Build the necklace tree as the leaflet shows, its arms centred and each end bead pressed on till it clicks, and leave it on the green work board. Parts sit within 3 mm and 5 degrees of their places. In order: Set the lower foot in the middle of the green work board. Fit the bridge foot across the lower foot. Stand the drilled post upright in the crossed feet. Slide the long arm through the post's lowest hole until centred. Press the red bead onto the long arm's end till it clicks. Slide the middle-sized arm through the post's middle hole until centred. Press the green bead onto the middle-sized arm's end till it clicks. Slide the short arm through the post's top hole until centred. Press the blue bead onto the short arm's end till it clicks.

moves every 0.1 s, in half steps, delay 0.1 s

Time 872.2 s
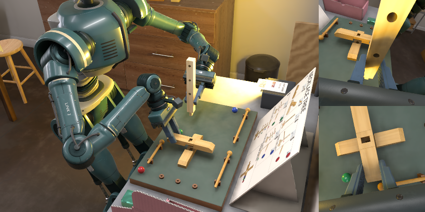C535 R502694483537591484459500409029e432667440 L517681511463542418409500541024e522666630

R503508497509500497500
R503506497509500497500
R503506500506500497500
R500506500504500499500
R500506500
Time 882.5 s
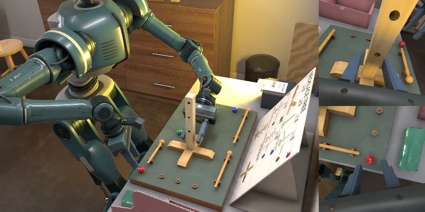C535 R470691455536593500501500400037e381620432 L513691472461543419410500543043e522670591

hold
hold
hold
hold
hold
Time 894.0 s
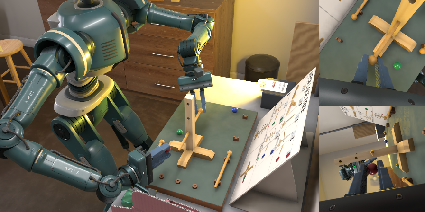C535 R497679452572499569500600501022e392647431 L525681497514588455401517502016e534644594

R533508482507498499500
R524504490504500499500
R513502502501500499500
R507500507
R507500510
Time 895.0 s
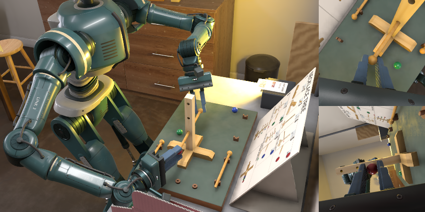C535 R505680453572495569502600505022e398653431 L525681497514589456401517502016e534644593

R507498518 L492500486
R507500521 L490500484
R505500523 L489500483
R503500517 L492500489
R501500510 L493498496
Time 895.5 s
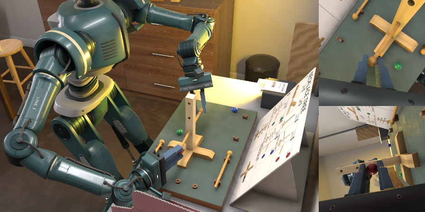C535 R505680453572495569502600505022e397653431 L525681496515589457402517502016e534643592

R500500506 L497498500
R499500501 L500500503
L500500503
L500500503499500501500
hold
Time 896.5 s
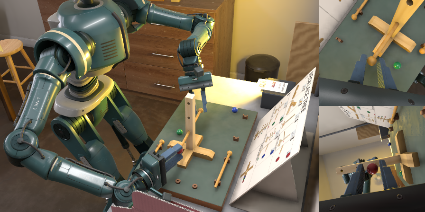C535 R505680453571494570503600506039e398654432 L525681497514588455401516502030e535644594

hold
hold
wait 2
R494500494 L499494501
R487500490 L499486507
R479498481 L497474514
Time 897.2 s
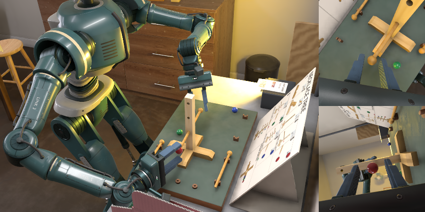C535 R503680452571494570502600505050e397653431 L524679497514588455401516502030e535643594

R473494476497500500487 L497464514
R477476488489496500500 L506456500500500503500
R487454507482494501500 L520452480500500506500
R496438524476492501500 L537466458500500508500
R501430535470490501500 L547486440498500510500
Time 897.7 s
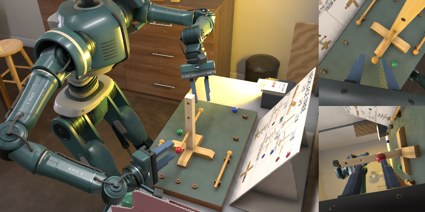C535 R498671452568504573502600493037e392643430 L529668494510588455401512502030e535638591

R505432540467488504500 L549516435497498511500
R504436541467488504500 L547540437496498510500
R504446538467488501500 L543562444496500507500
R504454538467490501500 L539576448497500506500
R504464538469488503500 L533582456497498506500
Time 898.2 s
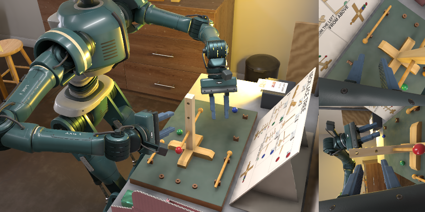C535 R499655463560529574502592461037e391634428 L541680478502588453400503502030e530642578

R504470538469488503500 L527578465497498506500
R504478538469488503500 L519562476
R504486538469490503500 L510538485499500501500
R504494538467490501500 L504520493
R504502538467488501500e535502493 L501506499
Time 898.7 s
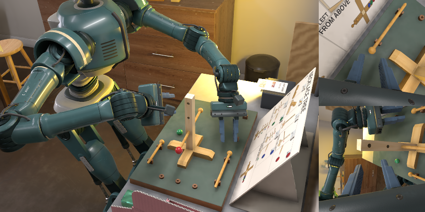C535 R500649473552553567507576435037e398636427 L545694472499588452400500501030e526647571

R504510538467488504500
R504516538467488504500
R504526535466488502500
R502534534467490501500
R502542534469490503500
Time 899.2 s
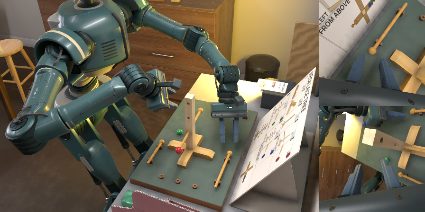C535 R501655483544573552514552416037e410637426 L546694472500588452400500501030e526648571

R504548535466488502500
R504556535466488502500
R505562534469490503500
R504572533469490503500
R502580534466488502500
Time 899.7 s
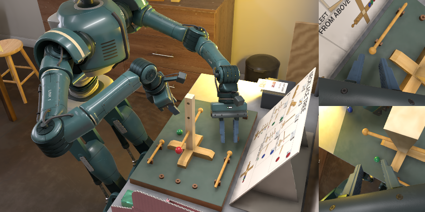C535 R502672493538587531522524405037e426643428 L545694472500588452400500501030e526648571

R504584533466490502500
R503582531470490501500
R501562521479492501500
R501542513484496501500
R500520506
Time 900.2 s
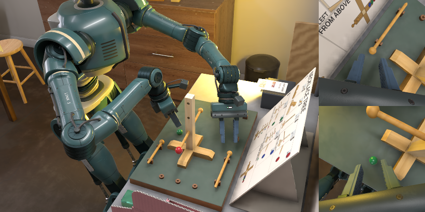C535 R503690500536593512530501405037e438651434 L545694472500588452400500501030e526648571

R499506501
hold
hold
R503510500 L500510494
R506522500e501502501 L500522489
R510534499 L497532483
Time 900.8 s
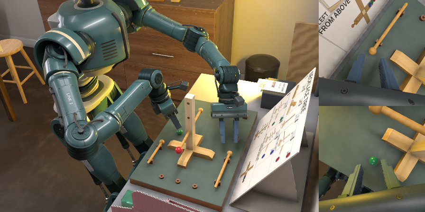C535 R503693500536593511530500405037e438652434 L545696472500588452400500501030e525648570

R513540499 L497538480
R510536502 L497534480
R508526503 L499526484
R506516503 L500516492
R503510500 L501508496
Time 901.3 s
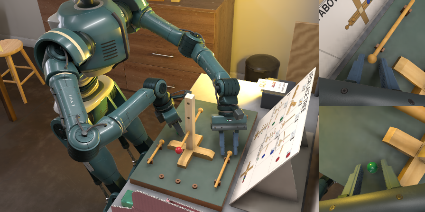C535 R506701501536593512530500405037e439655436 L545704467500588452400500501030e520650564

R501504499
L500508497
R501500499499498501463 L500508497500500500470
hold
R500500500500500500500
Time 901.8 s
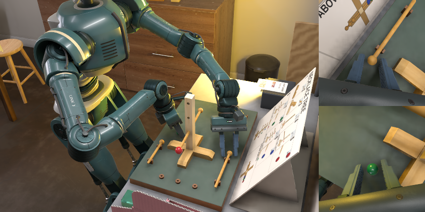C535 R506702501535593511530500405033e439655436 L545704467501587452400501501026e520650564

hold
hold
hold
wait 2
R501494499 L497500500
R501484499 L497490500
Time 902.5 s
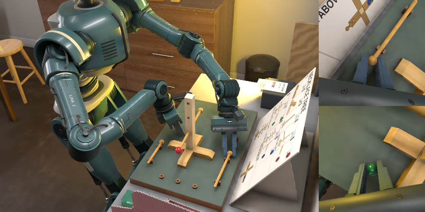C535 R506701501536593511530500405021e439655436 L545704467500588452400501501016e520650564

R500464494506504497500 L499468507
R499446490511508494500 L498444518500502500500
R497432483517512492500 L498426533
R497424477523516489500 L497418542503500500500
R496426473527518488500 L498416552
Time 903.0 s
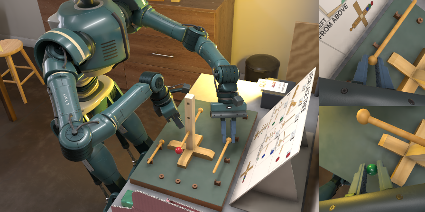C535 R506686497542588519522511403021e432650431 L545688473500588452400501501016e527645572

R496430470527518488500 L497416559503502500500
R496436470528516489500 L495420566504502499500
R496438470530516488500 L496426574
R496444470531516489500 L495442581504500499500
R496448470531516489500 L495458586506500500500
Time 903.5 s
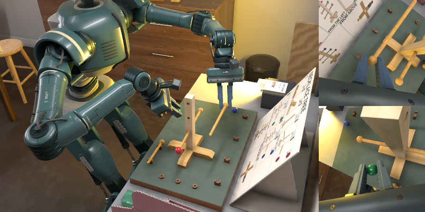C535 R504668489555576535509536407021e413642427 L543668492501589454400502502016e535637590

R495454469533516490500 L496478590506502500500
R495460469531514492500 L495496586504502499500
R496466470533512493500 L497508565
R493472470533510493500 L497512542503500500500
R492478469533510493500 L498508521
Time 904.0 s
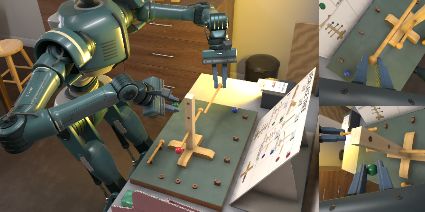C535 R503658480565558548501563422021e397635427 L542666511502590457400503502016e537637607

R493482467535510493500
R495488469537510495500
R493494470535508496500
R490498470535506496500
R492504469535504496500
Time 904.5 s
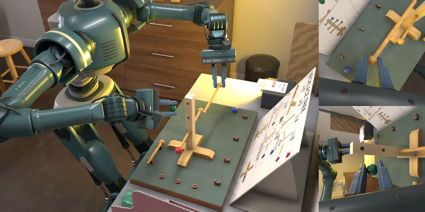C535 R501655472572537559498586449021e387628429 L542666512502590457400503502016e537637608

R493510470534504498500
R492514472534504498500
R492520469535502496500
R492524469535500496500
R490530470535500499500
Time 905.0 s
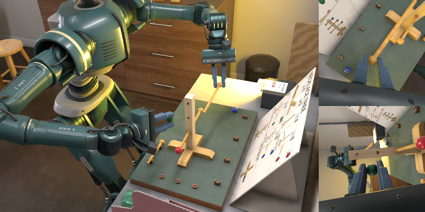C535 R499659463574514566499598480021e386629430 L542666512502590457400503502016e537637608

R492532472533498499500
R495526480524498499500
R496516487516500499500
R497506494
R500502500503500500500
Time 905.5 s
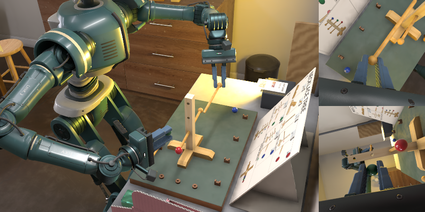C535 R497665457574500568500600500021e388635429 L542666512502590457400503502016e537637608

hold
hold
L486500506
L470498512500498500500
L462498518
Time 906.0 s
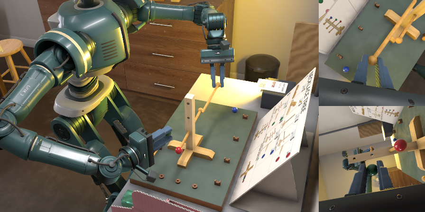C535 R498665458574500568500600500021e388635429 L539666513502590457400503502016e537637609

L460498517499498501500
L472500503499498501500
L485500490
L490502484
L493500484
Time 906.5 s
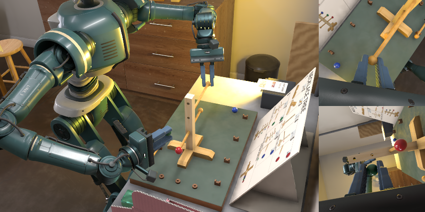C535 R498665458574500568500600500021e388635429 L532666513502590457400503501016e537638609

L496500487
L499500490
L499500493
L496500496
L494500497
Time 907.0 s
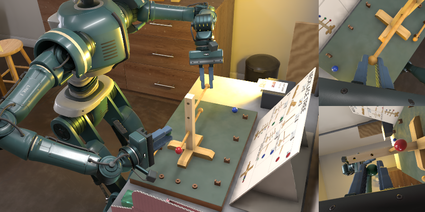C535 R498665458574500568500600500021e388635429 L531666511502590457400503501016e537638607

L494502494
L496502493
L497500489
L493500482
L492502477
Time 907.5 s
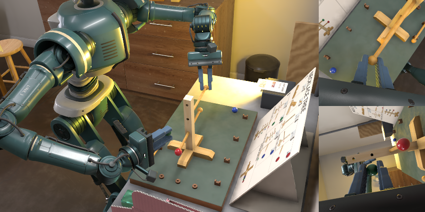C535 R498665458574500568500600500021e388635429 L530666508502590457400503501016e537638604

L493502484
hold
R500500500
hold
L499500499
L497500491
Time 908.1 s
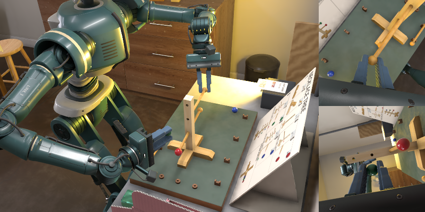C535 R498665458574500568500600500021e388635429 L529666506502590456400503501016e537638602

L493500484
L486502472
L482502459
L481502455
L481502457
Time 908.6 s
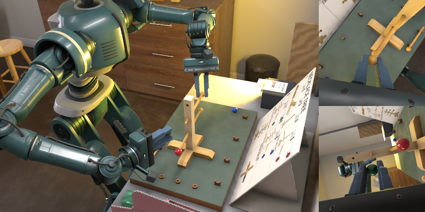C535 R498665458574500568500600500021e388635429 L524667496502590457400503501016e536637593

L485502467
L490502479
L496500490
hold
hold
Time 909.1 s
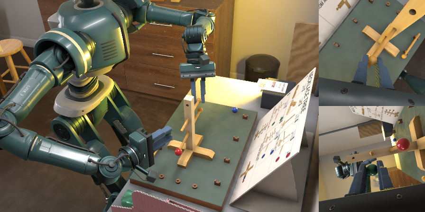C535 R498665458574500568500600500021e388635429 L523667492502590457400503501016e535637588

R511502494503498500500 L500500500
R521504487504498499500 L500500497
R531506483507498496500
R534506483507498496500 L499500499
R526504492506500497500 L497500497
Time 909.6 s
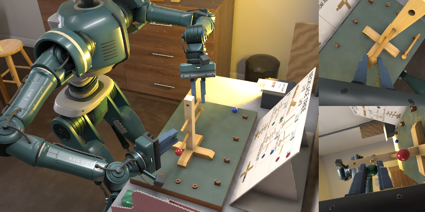C535 R504666454572495569502600505021e394643429 L523667492502590457400503501016e534637587

R514502503
R507500507
R507498510
R506498511
R506500511 L500500497
